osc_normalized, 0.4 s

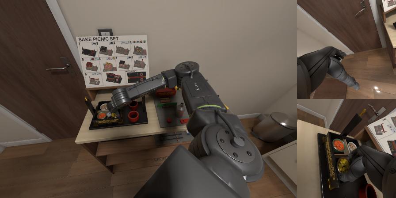R 518 -156 871, 0 0 -100, 98 18 0, 31, tips 13 10 104, 12 69 105, 5 37 53, -9 35 47, -18 35 43. L 428 342 1162, 0 0 -100, -100 0 0, 81, tips 13 10 103, 18 -89 104, 3 -90 105, -11 -90 102, -24 -88 86. Base. Head -42 43. Camera 114 -55 1331, 54 -50 -68, -67 -74 0

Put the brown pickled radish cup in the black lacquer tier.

[-0.002, 0.002, 0.024, 0.000, 0.000, 0.000, 0.05, -0.001, -0.103, 0.007, -0.005, 0.102, 0.007, 0.000, 0.000, 0.000, 0.000, 0.000, 0.000, 0.000, 0.000, 0.000, 0.000, 0.000, 0.000, 0.000, 0.000, 0.000, -1.00, 0.000, 0.000, 0.000, 0.000, 0.000, 0.000, 0.000, 0.000, 0.000, 0.000, 0.000, 0.000, 0.000, 0.000, 0.000, 0.000, 0.000, 0.000, 0.000, 0.000]
